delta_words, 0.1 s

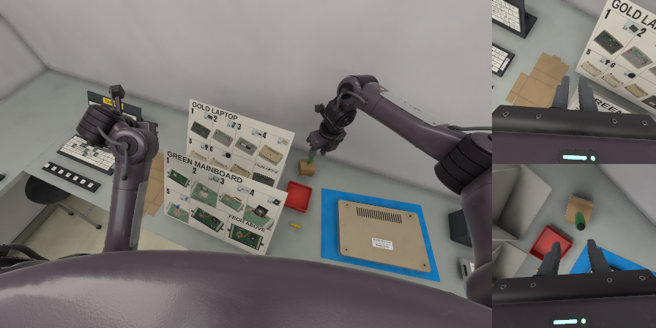R 262 628 430, -1 100 2, 94 0 34, 40. L -288 484 398, -1 83 56, 100 0 1, 14. Base. Camera 812, 0 85 52, 100 0 0

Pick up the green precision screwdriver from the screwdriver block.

R left 4 up 4 away 18 tipnear 1 ccw 2 tipright 1 L right 0 tipaway 0 B500500500
